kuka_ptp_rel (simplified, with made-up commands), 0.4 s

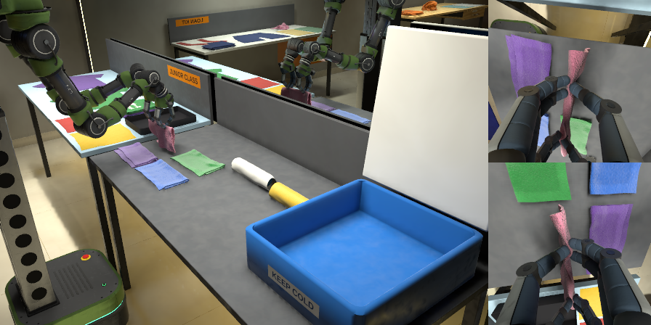R joints -17 17 98 -10 -83 -165, 581 -88 943, -11 0 -99, -99 1 11, 0, tips 0 -8 145, 12 7 145, -12 7 146. L joints -21 20 94 -12 -82 -161, 588 45 943, -11 1 -99, 99 0 -11, 0, tips 0 8 146, 12 -8 146, -12 -9 147. Torso joints 668. Base. Camera -242 -1892 1644, 52 74 -42, 81 -59 -4

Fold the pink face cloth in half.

R: PTP_REL {A1 -0.60, A2 -2.46, A3 3.75, A4 0.06, A5 -2.49, A6 0.29}
L: PTP_REL {A1 -0.59, A2 -2.36, A3 3.89, A4 0.53, A5 -2.80, A6 0.36}
